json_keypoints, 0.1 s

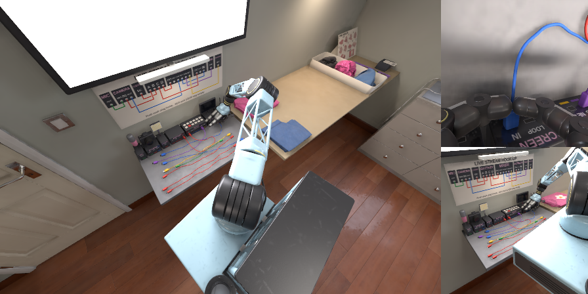R 662 -521 28, 13 41 -90, 10 90 42, 0, tips 0 -15 157, 30 123 158, 0 7 160, -30 114 166. Base. Camera -12 151 994, 41 -42 -81, -72 -69 0
{"arm": {"points": [646.1, -569.4, 136.8, 660.8, -529.5, 24.1, 662.9, -511.5, 32.5], "thumb": [0.0, -15.0, 157.1], "index": [30.3, 123.3, 158.3], "middle": [0.0, 7.4, 159.9], "ring": [-30.3, 114.0, 165.9]}, "base": [0.0, 0.0, 0.000]}

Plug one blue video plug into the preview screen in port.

{"arm": {"points": [647.1, -568.0, 138.8, 661.6, -528.3, 26.0, 663.5, -510.3, 34.4], "thumb": [0.0, -12.5, 155.7], "index": [30.3, 125.5, 156.2], "middle": [0.0, 0.0, 156.8], "ring": [-30.3, 119.5, 161.0]}, "base": [0.3, 0.0, 0.001]}
